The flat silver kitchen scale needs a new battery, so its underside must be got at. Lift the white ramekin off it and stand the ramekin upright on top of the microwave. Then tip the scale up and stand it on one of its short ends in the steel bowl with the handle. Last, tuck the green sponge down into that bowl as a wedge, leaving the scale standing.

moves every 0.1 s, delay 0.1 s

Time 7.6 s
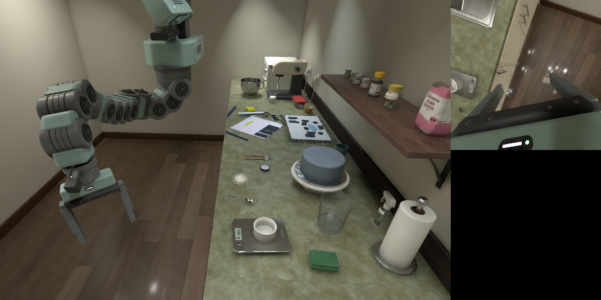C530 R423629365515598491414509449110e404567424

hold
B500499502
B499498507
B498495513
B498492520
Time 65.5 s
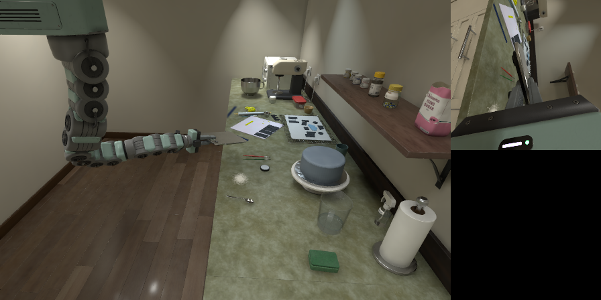C530 R484657554576526560518403518014e377639489

R505476554494490505500e524469545
R505475553493490506500e528468543
R506474552493489507500e535473538
R506473550492489507500e538474536
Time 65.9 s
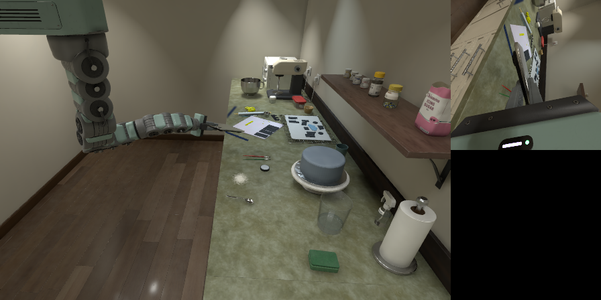C530 R486648576561543567526410534014e389625508

R506473548491489507500
R504474544490489507500
R504474538490489506500
R502476531490489506500
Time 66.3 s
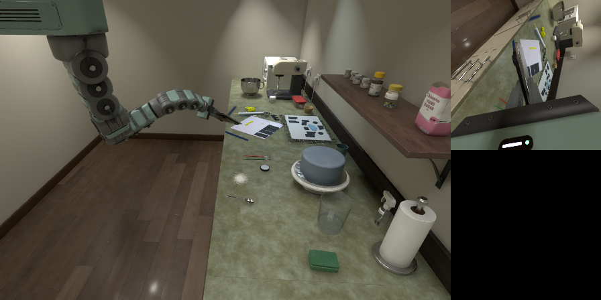C530 R488639594544561566530421554014e408611523

R500477526489489506500
R500478520488490506500
R499479516488490506500
R498482510488490505500
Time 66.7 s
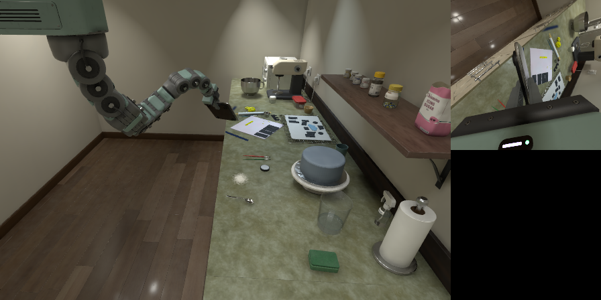C530 R488631602527578556528437573014e427596531

R497482505487490505500
R496482500487490504500
R497483496487490504500
R495485494486490505500
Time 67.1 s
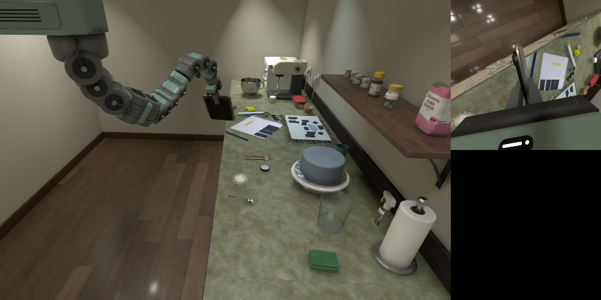C530 R486625602514590540521457588014e445580533

R496484493486490504500
R495484494487490504500
R495486493487491504500
R498487495490493504500
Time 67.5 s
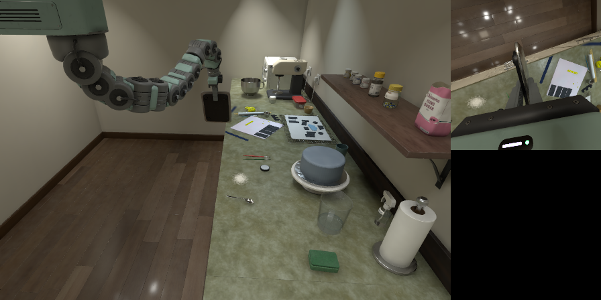C530 R484619599504598520509479597014e459560536

R498490496493495503500e512466506
R499493498e504479502
Re502492498
hold
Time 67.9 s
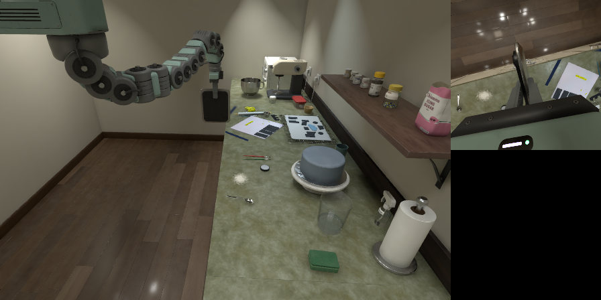C530 R484617598501599514506486599014e462551538

hold
hold
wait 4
B500501500
B501503500
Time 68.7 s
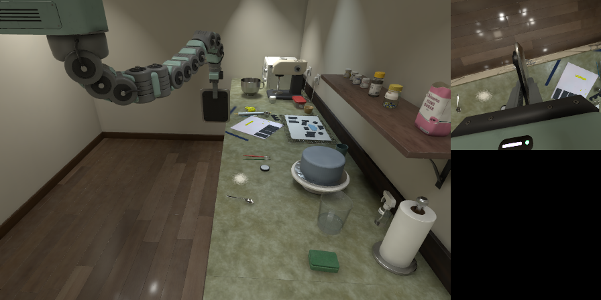C530 R484617598501599514506486599014e462551538

B501506500
B502510500
B503515500
R501498501 B504519500
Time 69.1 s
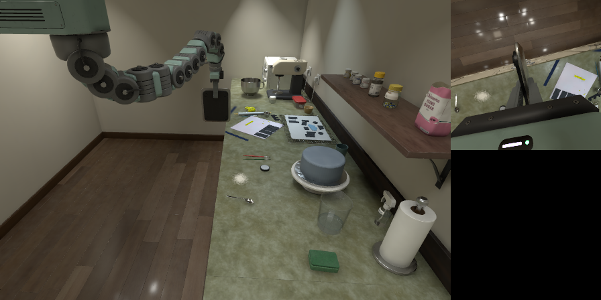C530 R485617602501599514506486599014e463551542

B504522500
B505525500
B505529500
B506532500
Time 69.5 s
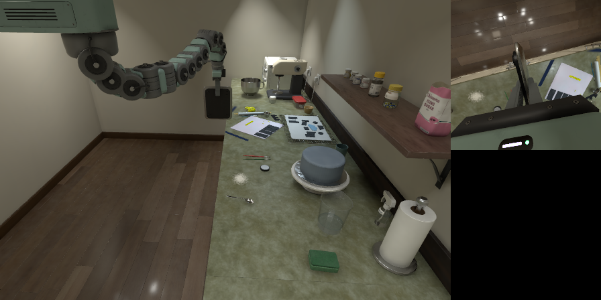C530 R489617615501599514506486599014e466551553

B507535500
B508539500
B508542500
B508545500
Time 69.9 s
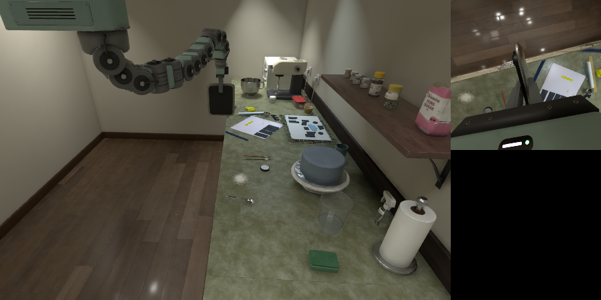C530 R493617630501599514506486599014e471551570

B509548500
B510551500
B511554500
B511556500
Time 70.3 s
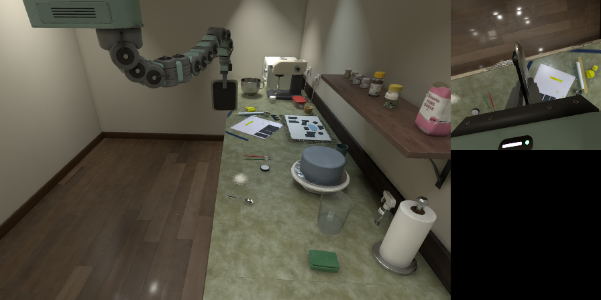C530 R499617656501599514506486599014e477551592

B511558500
B512561500
B512563500
B512564500
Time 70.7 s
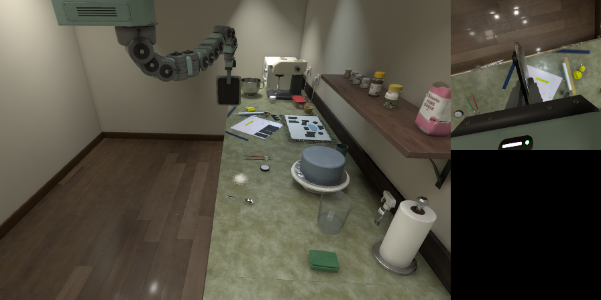C530 R506617679501599514506486599014e484551619

B513566500
B513568500
B513569500
B513570500
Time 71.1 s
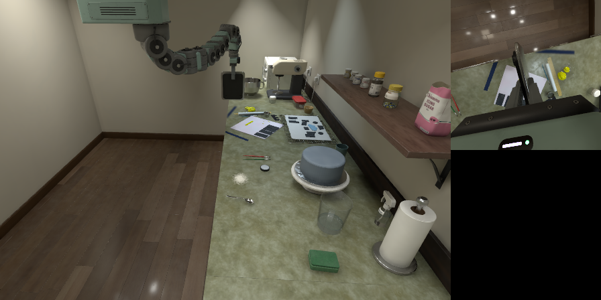C530 R514617709501599514506486599014e492551649

B514571500
B514571500
B514572500
B514572500
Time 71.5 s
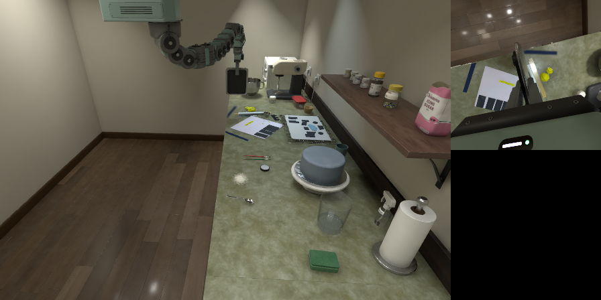C530 R522617741501599514506486599014e500551681

B514572500
R500499500 B514572500
B514572500
B514572500
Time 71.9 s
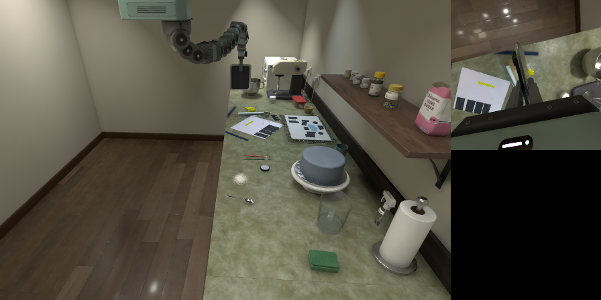C530 R531617773501599514506486599014e509551713

B514571500
B513570500
B513569500
B513568500
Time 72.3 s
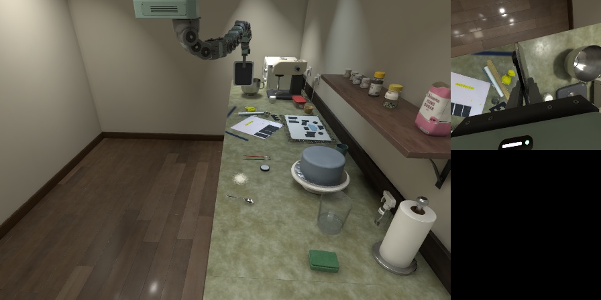C530 R540617808501599514506486599014e517551744

B513566500
B513564500
B512563500
B511561500
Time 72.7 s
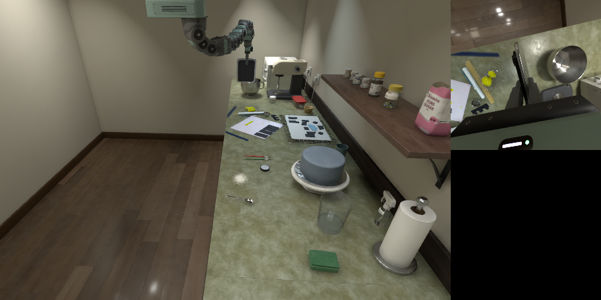C530 R547617833501599514506486599014e525551772

B511558500
B511556500
B511554500
B510551500
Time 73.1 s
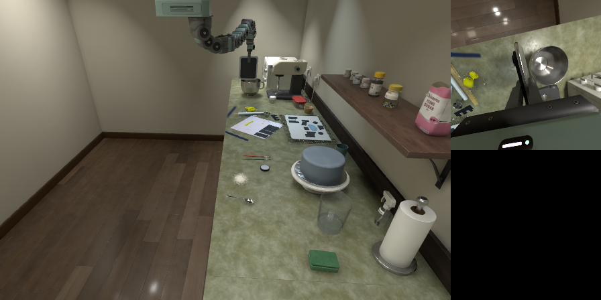C530 R553617858501599514506486599014e532551797

B509548500
B508545500
B508542500
B508539500
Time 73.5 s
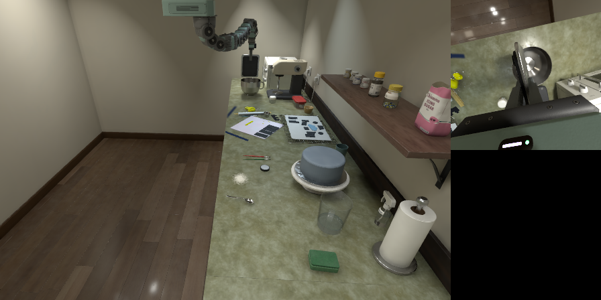C530 R559617880501599514506486599014e537551818

B507536500
B506532500
B506529500
B505525500
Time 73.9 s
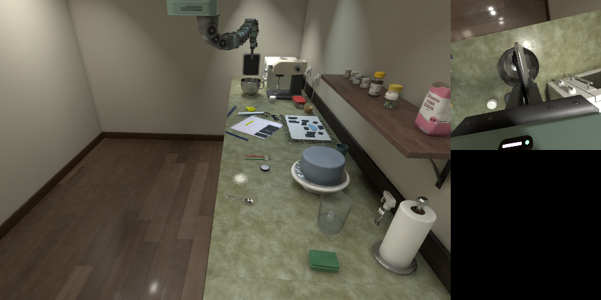C530 R562617892501599514506486599014e541551832

B504522500
B503518500
B503514500
B502510500
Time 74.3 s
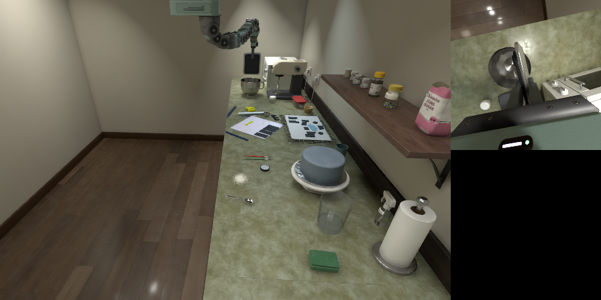C530 R565617901501599514506486599014e543551840

B501507500
hold
hold
hold
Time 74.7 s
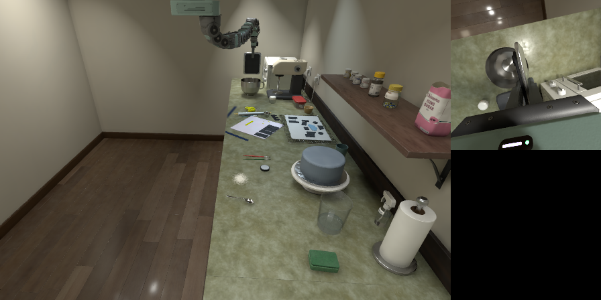C530 R565617902501599514506486599014e543551842

hold
R498501494497500500500
R496505485493500500500
R494510477489500501500e499479501
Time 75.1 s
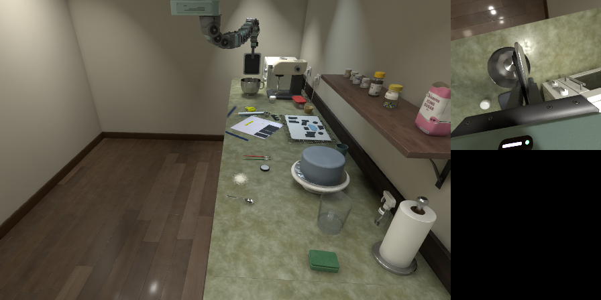C530 R564619899501600509506491599014e543550843

R494514473488500501500
R496520477490500501500
R495529487494500501500
R498531496
